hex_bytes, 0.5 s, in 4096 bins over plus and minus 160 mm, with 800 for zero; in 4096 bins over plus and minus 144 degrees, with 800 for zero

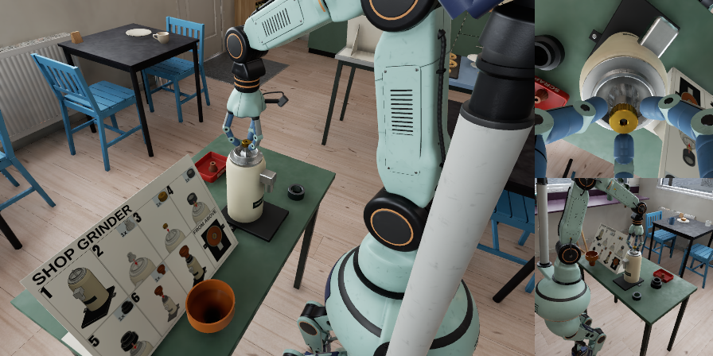R -29 466 705, 1 100 0, -40 0 -92, 32, tips 0 -24 147, 21 12 146, -20 12 146. Base. Camera 742, 4 64 77, 100 -6 0

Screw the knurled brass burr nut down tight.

8007FE80E804801790C59800800800800800800800800800800800800
